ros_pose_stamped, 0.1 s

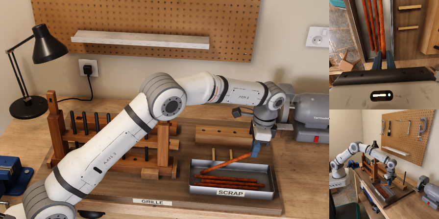R 539 -460 156, -2 7 -100, 97 23 0, 12. Camera -455 -477 1001, 77 26 -58, 32 -95 1
pose: {position: {x: 0.5389, y: -0.4599, z: 0.1562}, orientation: {x: -0.621, y: -0.783, z: -0.023, w: 0.028}}
gripper: {position: 0.0117}

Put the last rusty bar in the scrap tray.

pose: {position: {x: 0.5448, y: -0.4843, z: 0.1067}, orientation: {x: -0.621, y: -0.783, z: -0.020, w: 0.023}}
gripper: {position: 0.0000}
